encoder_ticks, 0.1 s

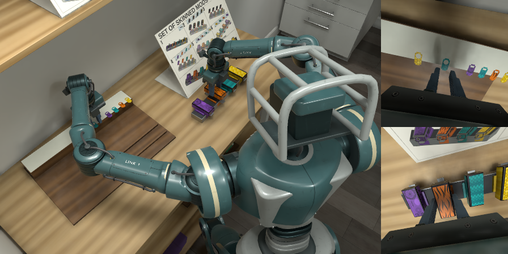R joints 106 1 -118 64 -63 74 20, 535 11 876, 0 0 -100, 57 -82 0, 37. L joints 94 61 -96 64 -87 89 32, 517 497 879, 0 0 -100, 49 -87 0, 24. Torso joints 307. Base. Camera -337 350 1876, 58 -15 -80, -29 -96 -3
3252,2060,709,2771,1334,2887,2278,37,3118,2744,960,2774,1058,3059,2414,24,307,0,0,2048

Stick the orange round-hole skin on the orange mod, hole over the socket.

3243,2047,708,2745,1339,2906,2267,0,3117,2744,960,2773,1058,3059,2413,24,307,0,0,2048
